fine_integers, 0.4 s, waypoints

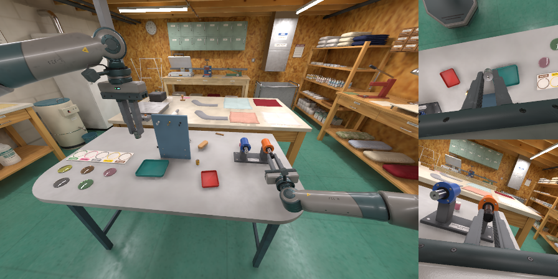R 767 -256 115, 100 2 0, 2 -98 18, 21. L 564 327 347, 0 0 -100, 1 100 0, 21. Base. Camera 146 10 587, 84 10 -53, 11 -99 0
76659,-25639,11457,21335,2136,21390,2072,56389,32656,34669,-120,-31384,33,2078,0,0,0

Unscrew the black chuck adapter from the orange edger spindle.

76459,-25557,11445,14505,10470,14674,0,56317,32738,34710,85,-31369,22,5,29,-12,0
